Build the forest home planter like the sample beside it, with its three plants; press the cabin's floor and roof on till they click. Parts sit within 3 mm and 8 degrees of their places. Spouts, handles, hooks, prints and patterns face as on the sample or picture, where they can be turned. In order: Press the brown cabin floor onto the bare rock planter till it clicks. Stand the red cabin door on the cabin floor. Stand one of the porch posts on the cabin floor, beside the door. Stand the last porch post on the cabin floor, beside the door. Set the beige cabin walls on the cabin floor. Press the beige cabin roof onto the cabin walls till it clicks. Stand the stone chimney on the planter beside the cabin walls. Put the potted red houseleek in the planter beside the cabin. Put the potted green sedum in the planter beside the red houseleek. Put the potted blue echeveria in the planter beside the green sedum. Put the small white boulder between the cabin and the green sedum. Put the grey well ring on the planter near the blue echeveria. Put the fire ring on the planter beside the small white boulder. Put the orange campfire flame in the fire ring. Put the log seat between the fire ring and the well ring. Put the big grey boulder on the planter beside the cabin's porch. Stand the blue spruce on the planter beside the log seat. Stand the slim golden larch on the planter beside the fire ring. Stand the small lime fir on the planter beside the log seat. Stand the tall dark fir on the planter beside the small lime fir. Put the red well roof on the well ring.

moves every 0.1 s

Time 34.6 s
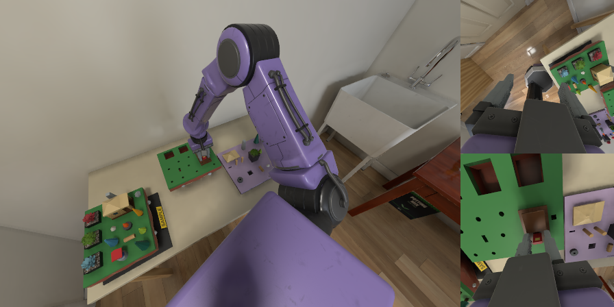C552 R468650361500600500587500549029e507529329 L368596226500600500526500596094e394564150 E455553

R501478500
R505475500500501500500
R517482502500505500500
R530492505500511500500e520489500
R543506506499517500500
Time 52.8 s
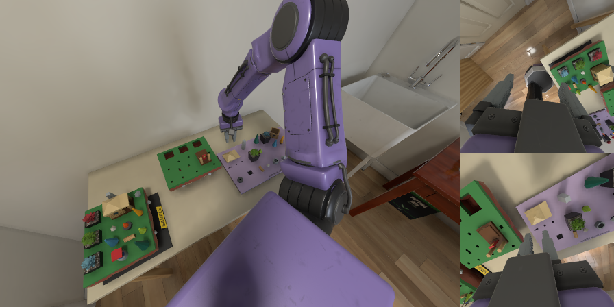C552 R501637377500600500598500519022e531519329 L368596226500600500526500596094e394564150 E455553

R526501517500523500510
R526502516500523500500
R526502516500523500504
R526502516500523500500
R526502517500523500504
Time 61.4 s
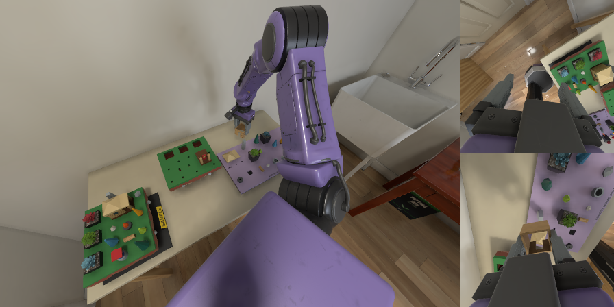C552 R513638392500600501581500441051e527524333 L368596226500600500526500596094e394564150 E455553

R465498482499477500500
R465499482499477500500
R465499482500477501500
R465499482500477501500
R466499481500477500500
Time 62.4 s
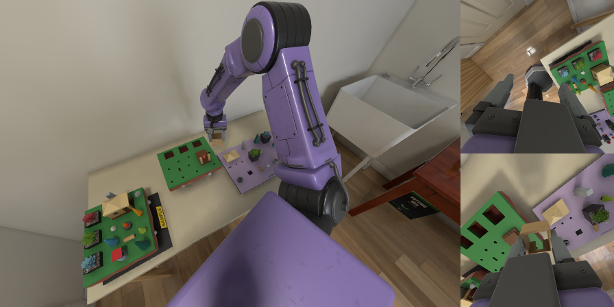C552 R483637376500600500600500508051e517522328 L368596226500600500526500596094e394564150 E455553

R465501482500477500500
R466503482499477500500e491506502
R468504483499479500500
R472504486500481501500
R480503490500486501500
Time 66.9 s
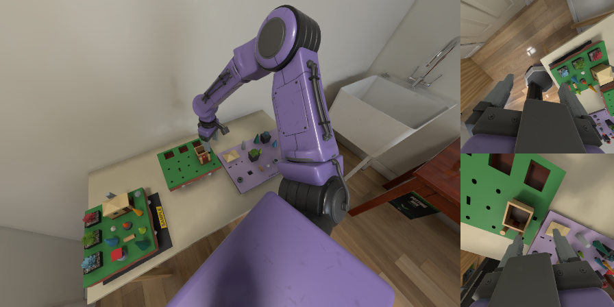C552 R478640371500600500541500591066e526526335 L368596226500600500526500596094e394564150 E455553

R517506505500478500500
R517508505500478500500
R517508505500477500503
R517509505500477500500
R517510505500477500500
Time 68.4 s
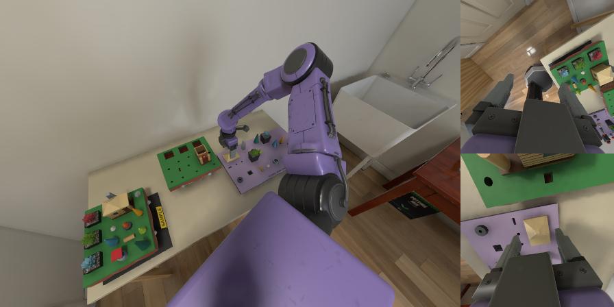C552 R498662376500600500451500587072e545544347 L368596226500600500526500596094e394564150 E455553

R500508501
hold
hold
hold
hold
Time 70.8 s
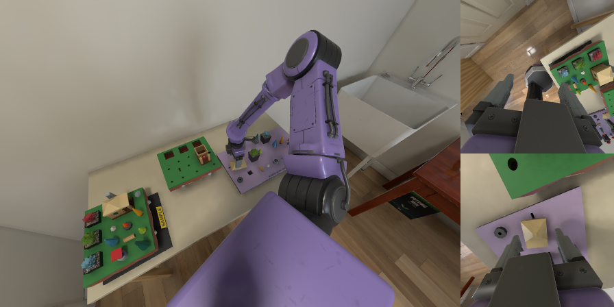C552 R506664364500600500469500595072e544537344 L368596226500600500526500596094e394564150 E455553

R503520495500505500500e489511506
R502525496500504500500
R501525498
R501519500
R500510500
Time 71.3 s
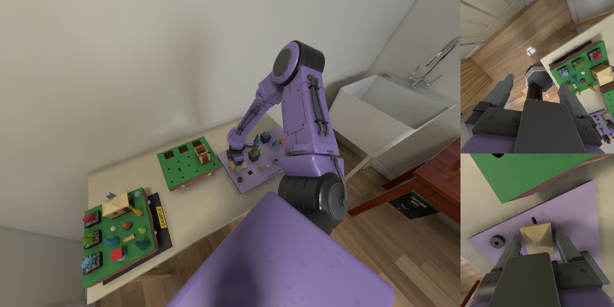C552 R507673363500600500474500597072e539542346 L368596226500600500526500596094e394564150 E455553

R500504500500500500500
hold
hold
hold
R500500500500500500460
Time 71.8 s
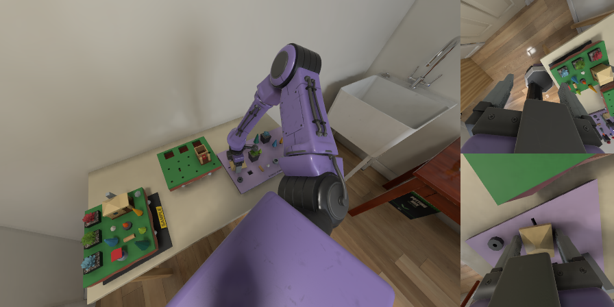C552 R507674363500600500474500597072e538543347 L368596226500600500526500596094e394564150 E455553

R500500500500500500460
R500500500500500500460
R500500500500500500490
R500500500500500500490
R500500500500500500490
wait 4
R500492500
R500483500
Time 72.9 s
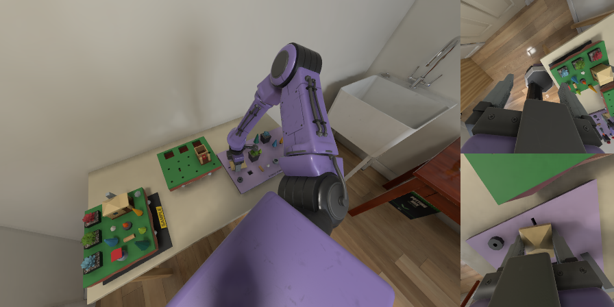C552 R507673363500600500474500597057e538543347 L368596226500600500526500596094e394564150 E455553

R500467500
R500455500
R500451499
R498455499500502500500e523476482
R491463500499509500500
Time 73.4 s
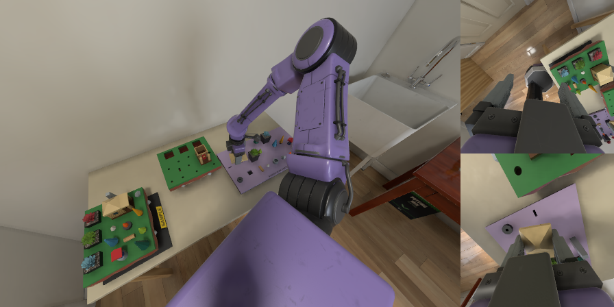C552 R507655363500600501476499597057e547531340 L368596226500600500526500596094e394564150 E455553

R483469502499516500500
R476475503499521499500
R473479503500523499500
R472482502500524500500
R473484501500524500500
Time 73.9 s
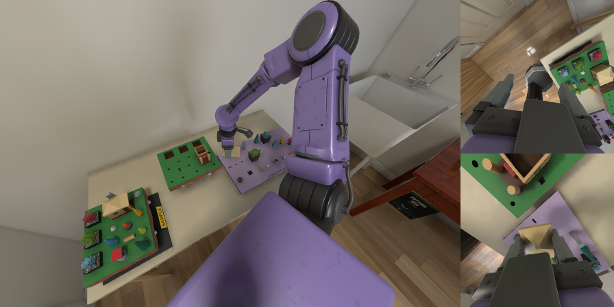C552 R497645364500600500508500600057e542525335 L368596226500600500526500596094e395564150 E455553

R474485502500524500500
R474486503500523500500
R473488503500523500500
R473489502500523501500
R473490502500524501500
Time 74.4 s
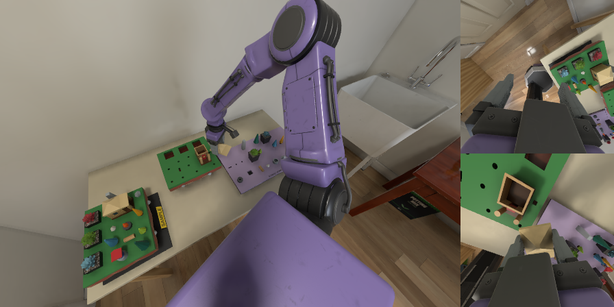C552 R485639365500600500542500591057e531522332 L368596226500600500526500596094e394564150 E455553

R474490502500524501500e479498494
R474491502500524500500e478500494
R473492503500523500500e477501494
R473494502500523500500e476502494
R474497502500523500500e475503494
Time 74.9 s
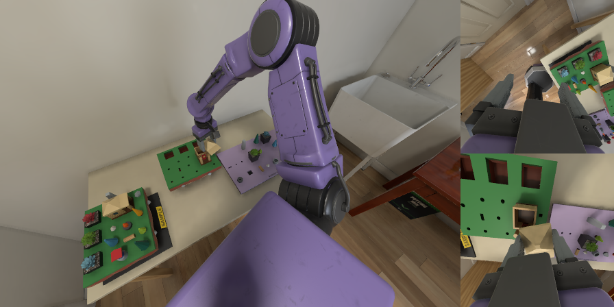C552 R473636366500600500572500570057e521522329 L368596226500600500526500596094e394564150 E455553

R475500502500523500500e476505495
R477503502500521500500
R482505502500516500500
R488506501500510500500
hold
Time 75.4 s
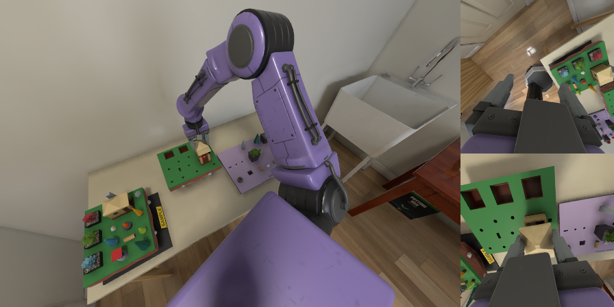C552 R465637367501600499587500549057e512525328 L368596226500600500526500596094e395564150 E455553

R499502500501502501500
R500500500
hold
hold
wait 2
R501504500
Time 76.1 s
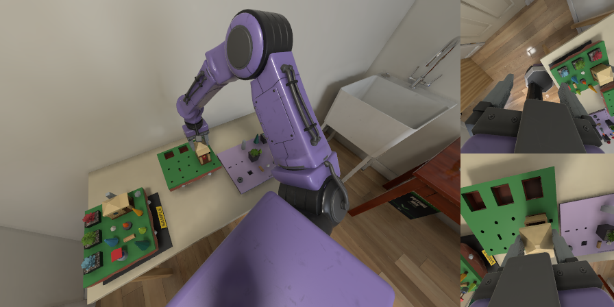C552 R465638367500600500588500548057e511525328 L368596226500600500526500596094e394564150 E455553

R501509500
R501515500
R500518501
R500517501
R500512500
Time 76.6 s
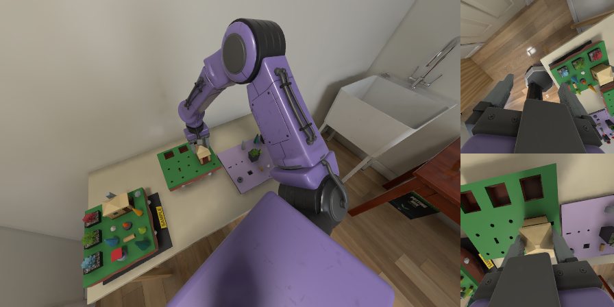C552 R465643367500600500588500548057e509528329 L368596226500600500526500596094e394564150 E455553

R500506500500500500500
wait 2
R500501500
hold
R500502500
R500504500
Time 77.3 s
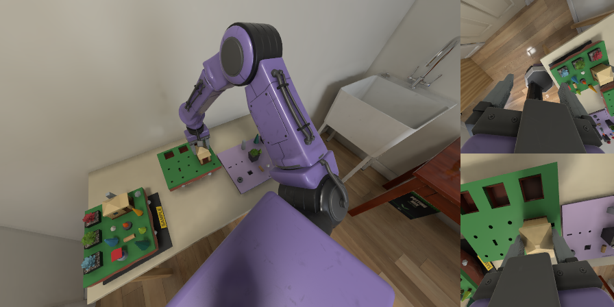C552 R465645367500600500588500548057e509529330 L368596226500600500526500596094e394564150 E455553

R500508500
R501511500
R501514500
hold
R501514500
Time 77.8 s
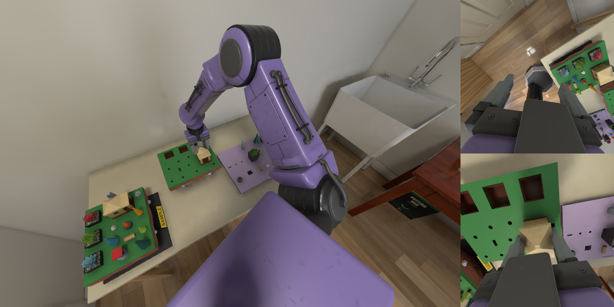C552 R464645368500600501588500548057e508530331 L368597227500600500526500596094e394564151 E455553

hold
hold
R501510500
R501507500
R501504500
R501501500
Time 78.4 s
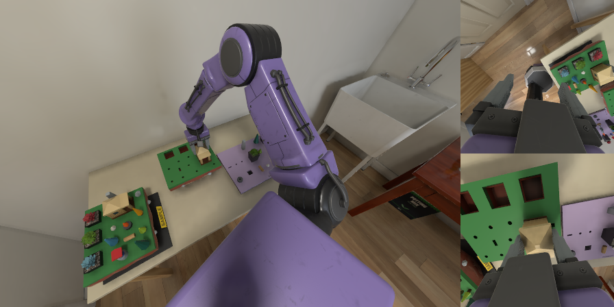C552 R464645367500600501588500548057e508529330 L368596226500600500526500596094e394564150 E455553

hold
hold
hold
R500501500499500499512
hold
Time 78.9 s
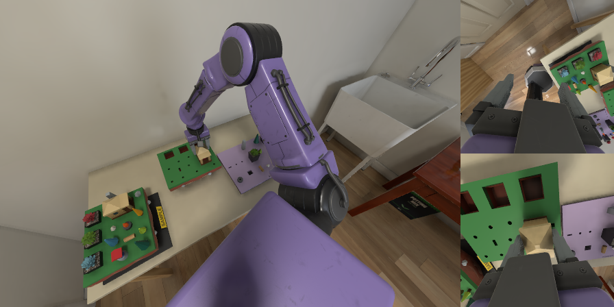C552 R465645367500600500588500548069e509529330 L368596226500600500526500596094e394564150 E455553

hold
R500500500500500500500
hold
hold
R501493500
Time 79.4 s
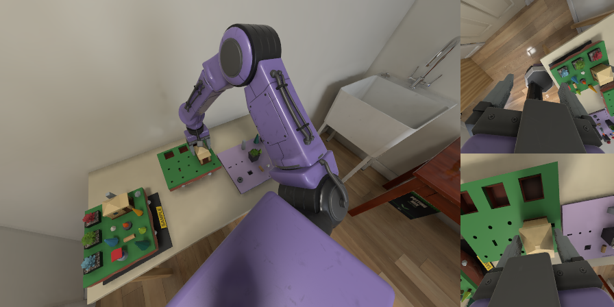C552 R465645367500600500588500548069e508529330 L368596226500600500526500596094e394564150 E455553

R501485500
R502474501500499500500
R504468502500497500500
R512471505500491500500
R520481509500484500500
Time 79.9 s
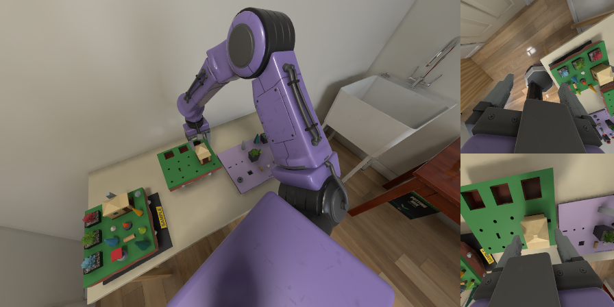C552 R466635368500600500586500552069e513523328 L368596226500600500526500596094e394564150 E455553

R527492513500479500500
R529499515500477500500
R530503515500476500500
R529505514500476500500e530506515
R529506513500477500500
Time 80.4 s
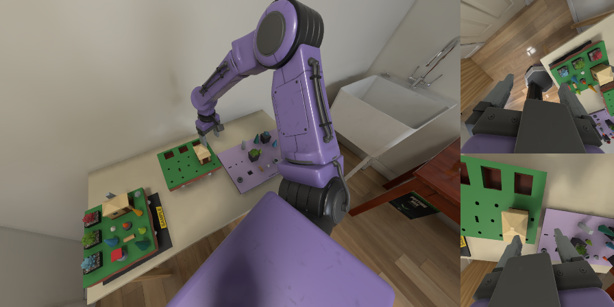C552 R478634373500600500563500577069e526523332 L368596226500600500526500596094e394564150 E455553

R528507513500477500494
R529508514500477499500
R529509514500477499492
R529510514500477500500
R529511513500477500493
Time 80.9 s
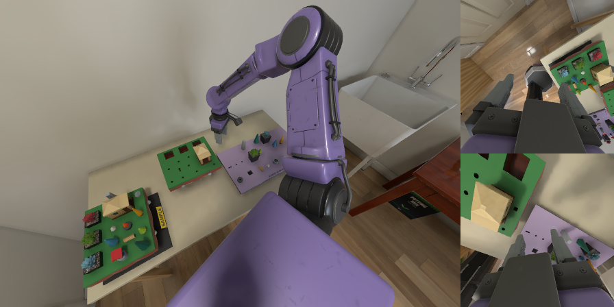C552 R491637379500600500533500594055e538527337 L368596226500600500526500596094e394564150 E455553

R529511514500477500500
R529511514500477500493
R529512514500477500500
R529513514500477500493e529518507
R529514514500477500500e528519507
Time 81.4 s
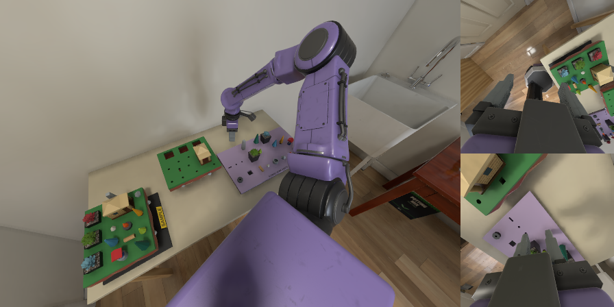C552 R503643385500600499498501600034e550534341 L368596226500600500526500596094e394564150 E455553

R529515514500477500495e527520506
R529516513500477500500e524520505
R529517513501477500500e523521504
R526517512501479500500e520520503
R522516511501482500500e516518503
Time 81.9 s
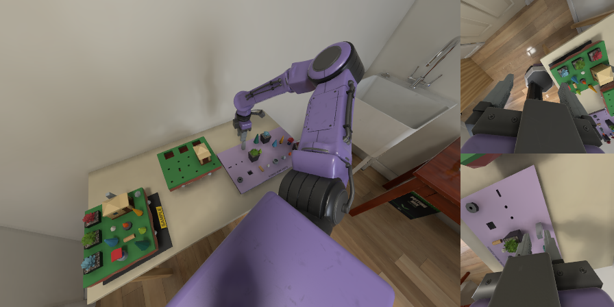C552 R516650391500600500464500593029e561543343 L368596226500600500526500596094e394564150 E455553

R516513508500487499500e511515503
R510510505500491499500e506510502
R505505503
hold
hold
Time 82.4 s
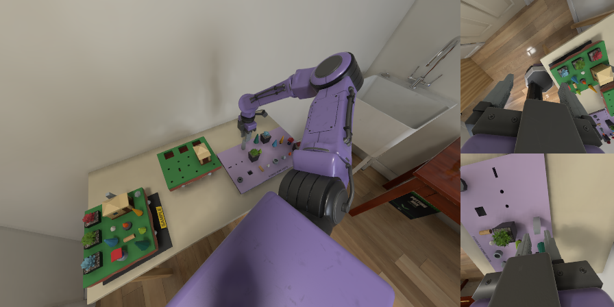C552 R521654394501600500452501588029e564547344 L368596226500600500526500596094e394564150 E455553

R500500499
hold
hold
hold
R500504500
R499509500
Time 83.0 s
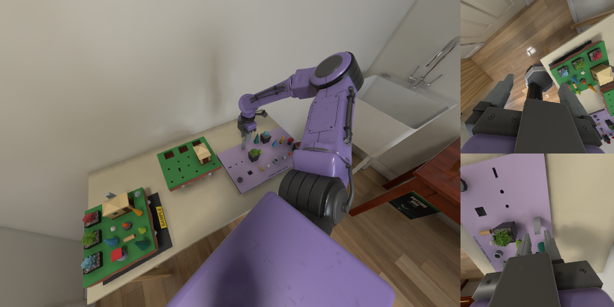C552 R521654393501600500452501588029e564547344 L368596226500600500526500596094e394564150 E455553

R499517500500499501500
R499521500
R500520500
R500515500500499500500
R500508500
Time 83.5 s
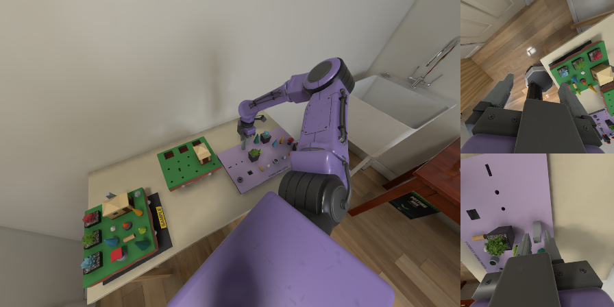C552 R520661393500600499451500587029e562551346 L368596226500600500526500596094e394564150 E455553

hold
hold
hold
R500500500500500500471
hold
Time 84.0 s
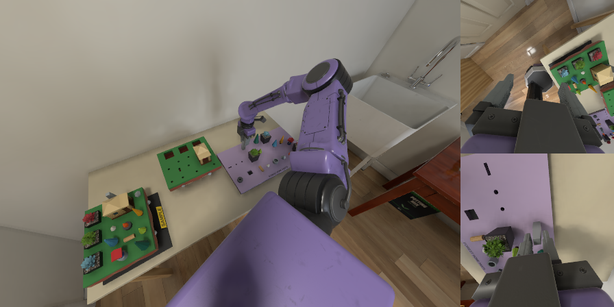C552 R520662393500600499450500587014e561551346 L368596226500600500526500596094e394564150 E455553

hold
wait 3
R500495500
R500490500
R498481499
R495475497
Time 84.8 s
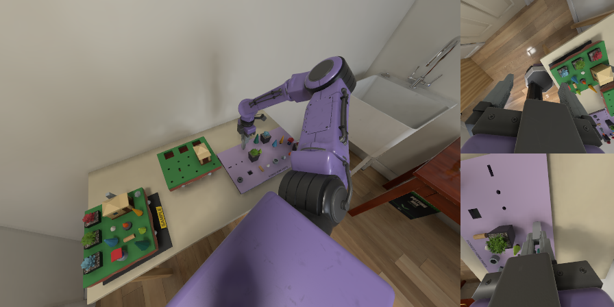C552 R520658393500600500450500587014e562550345 L368596226500600500526500596094e394564150 E455553

R484467493
R474462488e495477492
R463459483e489475492
R458459480e485475492
R455461479500501500500e479475493
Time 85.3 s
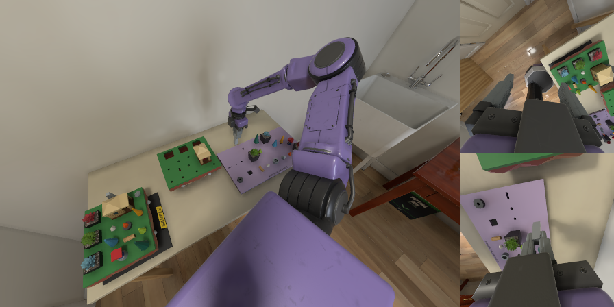C552 R507642387500600500451500587014e559540342 L368596226500600500526500596094e394564150 E455553

R454463478
R452465478
R452467478
R452471478
R455476479
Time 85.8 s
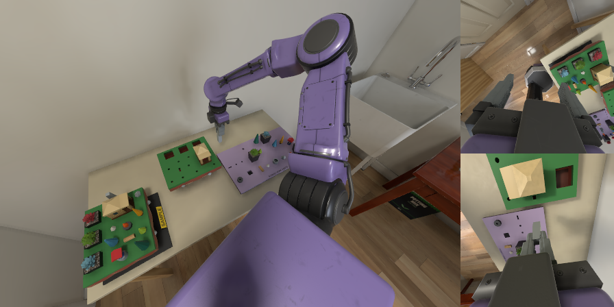C552 R486627378500600500451500587014e548530339 L368596226500600500526500596094e394564150 E455553

R461483481
R470490485
R479495490
R487498494e493501501
R494500497
